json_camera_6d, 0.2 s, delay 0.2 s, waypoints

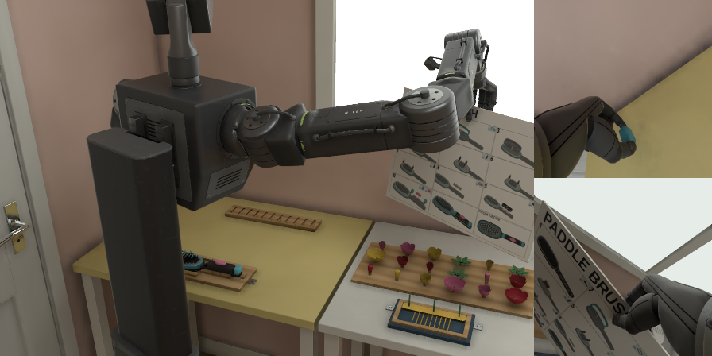R 472 -144 1362, 4 92 40, 68 -32 66, 0, tips 12 30 105, 16 42 105, 4 41 103, -11 38 102, -23 41 92. L -460 183 1907, 3 92 40, 97 7 -24, 11, tips 13 -23 104, 13 -56 105, 5 -38 53, -8 -34 48, -18 -34 43. Base. Camera 1758, -4 -92 -40
{"right": {"position": [0.472, -0.144, 1.362], "rotation": [-0.731, -0.245, 0.637, 0.681, -0.320, 0.659], "gripper": 0.000, "thumb": [0.012, 0.030, 0.105], "index": [0.016, 0.042, 0.105], "middle": [0.004, 0.041, 0.103], "ring": [-0.011, 0.038, 0.102], "little": [-0.023, 0.041, 0.092]}, "left": {"position": [-0.460, 0.183, 1.907], "rotation": [0.244, -0.396, 0.885, 0.969, 0.068, -0.236], "gripper": 0.011, "thumb": [0.013, -0.023, 0.104], "index": [0.013, -0.056, 0.105], "middle": [0.005, -0.038, 0.053], "ring": [-0.008, -0.034, 0.048], "little": [-0.018, -0.034, 0.043]}, "base": [0.000, 0.000, 0.000]}

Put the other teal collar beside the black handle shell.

{"right": {"position": [0.472, -0.144, 1.361], "rotation": [-0.731, -0.248, 0.635, 0.681, -0.314, 0.661], "gripper": 0.000, "thumb": [0.012, 0.045, 0.098], "index": [0.016, 0.032, 0.102], "middle": [0.004, 0.040, 0.102], "ring": [-0.010, 0.035, 0.101], "little": [-0.023, 0.041, 0.092]}, "left": {"position": [-0.418, 0.154, 1.865], "rotation": [0.500, -0.365, 0.786, 0.865, 0.170, -0.471], "gripper": 0.000, "thumb": [0.014, -0.038, 0.099], "index": [0.015, -0.040, 0.100], "middle": [0.005, -0.037, 0.054], "ring": [-0.008, -0.034, 0.048], "little": [-0.018, -0.035, 0.043]}, "base": [0.000, 0.000, 0.001]}
